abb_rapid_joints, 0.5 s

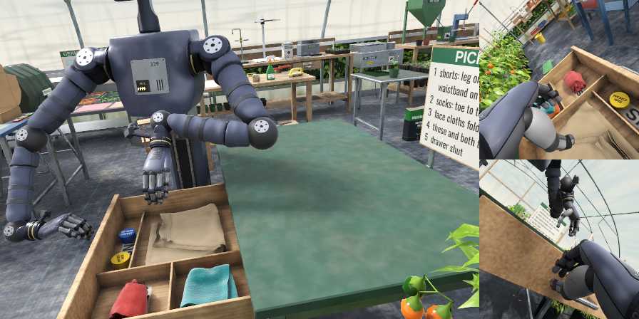R joints 39 39 -94 44 -2 88 37, 383 -199 744, -8 78 -62, -6 61 79, 8, tips 15 35 124, 21 58 125, 4 58 125, -12 59 121, -27 61 109. L joints 43 32 -86 133 3 -104 93, 379 66 890, 10 -3 -99, -99 -12 -9, 64, tips 15 -7 124, 21 -86 125, 4 -87 126, -12 -87 122, -27 -89 109. Torso joints 741. Base. Camera 1148 473 1317, -91 -17 -38, -15 98 -9
T_ROB_R: MoveAbsJ [38.9,39.4,-94.1,44.2,-2.1,88.0,36.5], vmax, fine, tool0;
T_ROB_R: g_MoveTo 8.2;
T_ROB_R: Set_thumb [15.0,35.1,124.1];
T_ROB_R: Set_index [21.1,58.4,125.4];
T_ROB_R: Set_middle [3.8,58.2,125.2];
T_ROB_R: Set_ring [-12.1,59.3,121.1];
T_ROB_R: Set_little [-27.3,61.3,109.1];
T_ROB_L: MoveAbsJ [43.3,31.5,-85.7,133.0,3.1,-104.5,93.5], vmax, fine, tool0;
T_ROB_L: g_MoveTo 64.2;
T_ROB_L: Set_thumb [14.9,-7.3,124.3];
T_ROB_L: Set_index [21.3,-86.3,125.1];
T_ROB_L: Set_middle [4.0,-86.6,125.7];
T_ROB_L: Set_ring [-12.5,-86.9,121.9];
T_ROB_L: Set_little [-27.2,-88.7,109.4];
Set_torso [741.2];
Set_base [0.0,0.0,0.0];

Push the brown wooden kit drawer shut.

T_ROB_R: MoveAbsJ [38.9,39.5,-94.1,44.3,-2.1,87.9,36.6], vmax, fine, tool0;
T_ROB_R: g_MoveTo 8.4;
T_ROB_R: Set_thumb [15.1,34.9,124.2];
T_ROB_R: Set_index [21.1,57.8,125.6];
T_ROB_R: Set_middle [3.8,57.8,125.5];
T_ROB_R: Set_ring [-12.1,59.3,121.2];
T_ROB_R: Set_little [-27.3,61.2,109.1];
T_ROB_L: MoveAbsJ [45.1,45.0,-79.8,135.4,10.6,-97.7,90.7], vmax, fine, tool0;
T_ROB_L: g_MoveTo 64.8;
T_ROB_L: Set_thumb [14.9,-7.4,124.3];
T_ROB_L: Set_index [21.4,-86.5,125.1];
T_ROB_L: Set_middle [4.1,-86.8,125.7];
T_ROB_L: Set_ring [-12.4,-87.1,121.9];
